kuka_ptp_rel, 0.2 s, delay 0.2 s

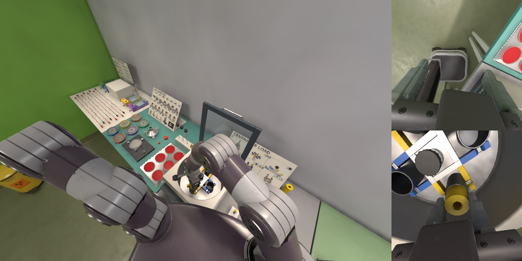R joints -52 39 29 92 1 20 100, 297 116 967, -1 0 -100, -75 -66 1, 40. L joints 82 5 40 110 0 23 -2, 102 485 1067, 0 1 -100, 98 -18 0, 94. Torso joints 857. Base. Camera 18 24 1733, 66 18 -73, 26 -97 0

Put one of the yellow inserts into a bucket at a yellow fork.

R: PTP_REL {A1 0.02, A2 0.96, A3 0.23, A4 -0.62, A5 0.03, A6 -0.56, A7 -0.05}
R: GRIP(34.7)
